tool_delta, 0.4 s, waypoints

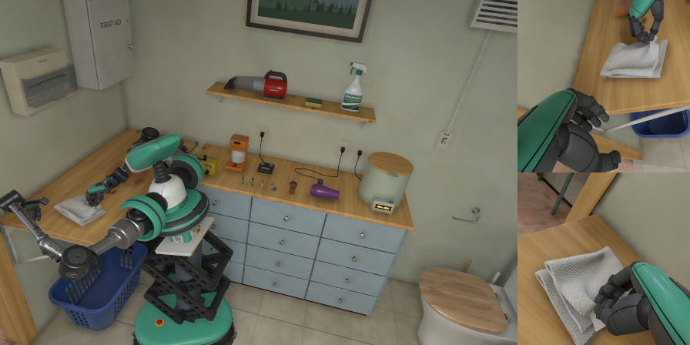R -694 1096 1361, -16 99 0, -99 -16 1, 0, tips 17 45 122, 21 58 125, 4 56 124, -13 52 122, -28 55 109. L -819 1006 1097, -1 100 0, 26 0 -97, 44, tips 15 -18 125, 21 -76 125, 4 -76 125, -12 -77 121, -28 -78 109. Base. Camera 2011, 5 52 85, 99 -10 0

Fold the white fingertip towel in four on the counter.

R503493508493500499500t501514494i499488495m500496498r500500500l500500500 L500500500500500500499t500500500i500500500m500500500r500500500l500500500
